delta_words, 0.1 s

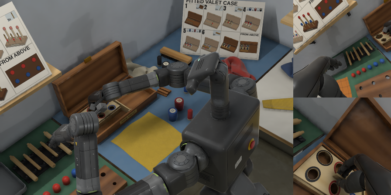R -296 1438 1423, -2 100 8, -75 -7 66, 0, tips 15 39 125, 25 54 125, 6 54 127, -10 43 56, -22 42 51. L -305 1139 955, 0 100 0, 81 0 -58, 96, tips 15 12 123, 21 -106 124, 4 -106 125, -13 -107 122, -28 -104 102. Base. Camera 1496, -3 69 72, 100 5 0

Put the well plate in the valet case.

R left 1 tipaway 0 close 1t500527488i497489495m499486493r500500499l501499500 L right 0 tipaway 0
